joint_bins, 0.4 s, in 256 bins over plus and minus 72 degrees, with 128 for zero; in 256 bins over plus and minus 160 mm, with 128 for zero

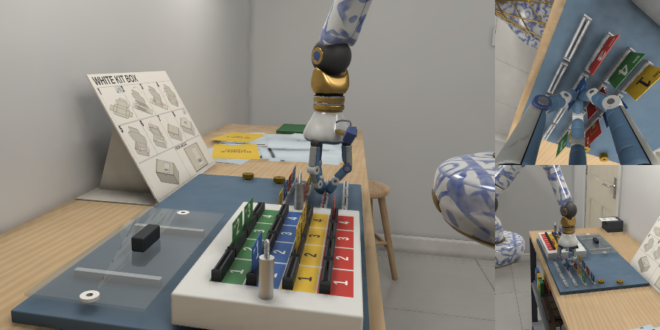R joints -1 34 -23 125 30 27 -46, 412 -117 57, 0 1 -100, 100 0 0, 4, tips 0 -10 147, 9 5 147, -8 5 147. Torso joints 521. Base. Camera 360 818 298, 21 -95 -21, -97 -22 2

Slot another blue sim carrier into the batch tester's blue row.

115 115 118 128 117 141 142 0 128 135 125 122 125 124 136 123 124 128 128 128 128
